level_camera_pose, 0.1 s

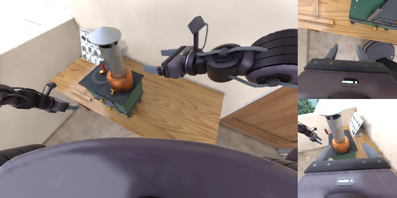R 25 242 306, -71 40 58, 64 0 77, 100. L -469 543 265, 13 94 32, 92 0 -39, 60. Base. Camera 763, 0 86 50, 100 0 0
R506561326429540558564500577100 L383636316513594532592500461060 B500500500

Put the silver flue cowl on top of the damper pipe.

done
